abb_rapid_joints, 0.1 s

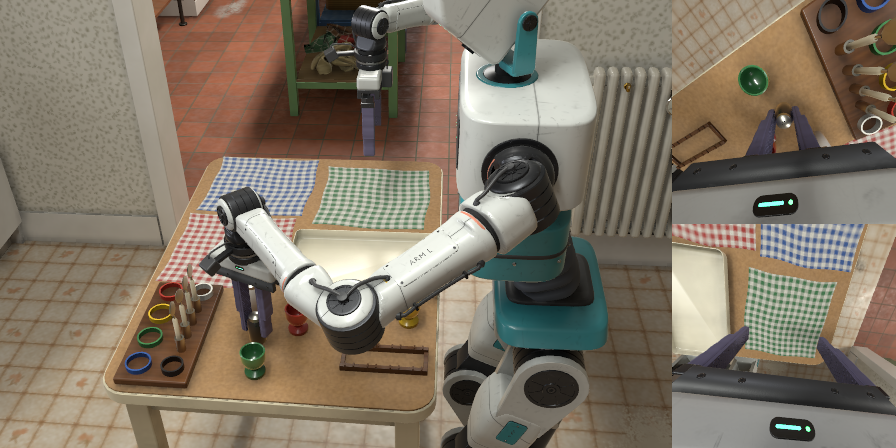R joints 92 74 -79 130 99 -99 57, 331 -298 169, 0 0 -100, 0 -100 0, 128. L joints 67 39 -69 93 -107 96 -62, 495 207 45, 0 0 -100, 93 -36 0, 31. Torso joints 364. Base. Camera 157 1235 1017, 14 -80 -58, -99 -14 -5
T_ROB_R: MoveAbsJ [92.2,74.3,-79.3,130.3,98.8,-99.3,56.8], vmax, fine, tool0;
T_ROB_R: g_MoveTo 128.0;
T_ROB_L: MoveAbsJ [67.2,39.0,-69.5,92.6,-107.4,96.1,-61.7], vmax, fine, tool0;
T_ROB_L: g_MoveTo 30.9;
Set_torso [364.2];
Set_base [0.0,0.0,0.0];

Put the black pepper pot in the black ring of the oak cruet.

T_ROB_L: MoveAbsJ [69.5,39.3,-68.3,92.2,-105.5,98.6,-62.5], vmax, fine, tool0;
T_ROB_L: g_MoveTo 27.2;
